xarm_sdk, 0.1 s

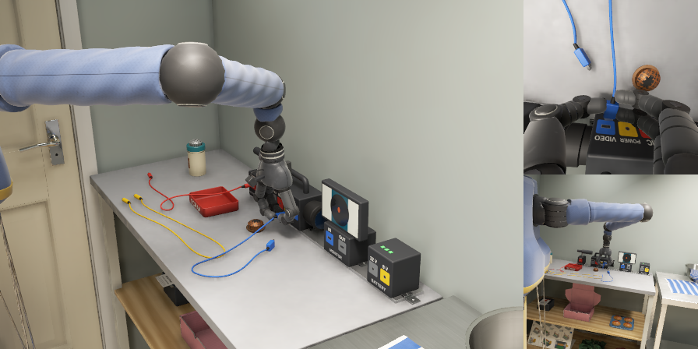R 722 -507 46, 10 2 -99, 7 100 3, 10, tips 0 -17 157, 15 14 159, -15 18 159. Camera -309 -1786 835, 56 74 -37, 79 -62 -3
arm.set_servo_cartesian([722.3, -506.5, 46.3, 178.5, 5.7, 175.6])
arm.set_gripper_position(57)
arm.move_thumb(0.0, -16.6, 157.1)
arm.move_index(15.2, 14.4, 159.1)
arm.move_middle(-15.2, 17.9, 159.4)

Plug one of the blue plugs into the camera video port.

arm.set_servo_cartesian([728.6, -508.4, 46.4, 178.5, 5.8, 175.5])
arm.set_gripper_position(0)
arm.move_thumb(0.0, -1.1, 147.5)
arm.move_index(15.2, 1.4, 152.2)
arm.move_middle(-15.2, 3.6, 152.2)
